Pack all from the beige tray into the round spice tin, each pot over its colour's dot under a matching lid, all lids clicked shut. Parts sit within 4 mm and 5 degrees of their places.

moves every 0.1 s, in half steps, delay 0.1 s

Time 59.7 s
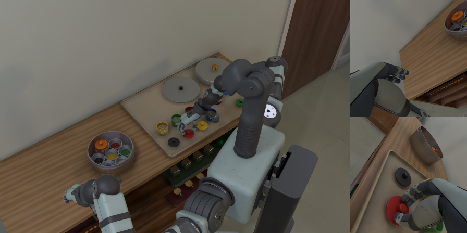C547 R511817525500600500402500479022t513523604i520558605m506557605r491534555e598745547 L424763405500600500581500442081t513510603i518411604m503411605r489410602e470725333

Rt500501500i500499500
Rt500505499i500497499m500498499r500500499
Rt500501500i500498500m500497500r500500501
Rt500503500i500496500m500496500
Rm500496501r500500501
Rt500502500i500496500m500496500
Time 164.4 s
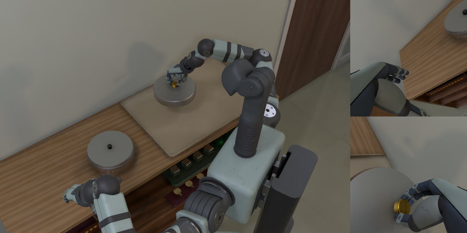C547 R494786567500600500418500557022t512522604i521557605m505556605r491536547e582739551 L424763405500600500581500442081t513510603i518411604m503411605r489410602e470725333

R426498414500476502500t504522492
R426498414498476501500
R428496417498476500500
R428496417500476500500e423494487
R428498417500478502500e420498483
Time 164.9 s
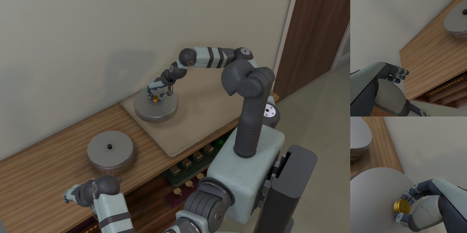C547 R474786545500600500407501537022t514522604i521557605m505556605r491536547e563737550 L424763405500600500581500442081t513510603i518411604m503411605r489410602e470726333

R428498417500480502500e419500478
R428496417500480500500e416498471
R430498417500480500500
R430498417500482500500t502521493
R428496417500482502500
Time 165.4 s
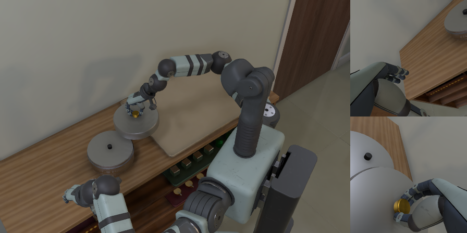C547 R452787520501600500401501517022t514522604i521557606m505556605r491536547e537735541 L424763405500600500581500442081t513510603i518411604m503411605r489410602e470726333

R428496417500484502500
R428498417500484502500e424500440
R431498419500486500500e426502433
R444498433500488500500
R458496451501490502500
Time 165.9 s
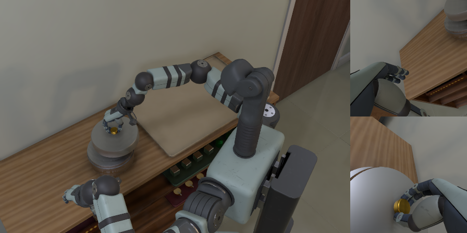C547 R434787501501600500400501504022t514522604i521557606m505556605r491536547e521734528 L424763405500600500581500442081t513510603i518411604m503411605r489410602e470726333

R479496474
R496496491
hold
hold
R503514503
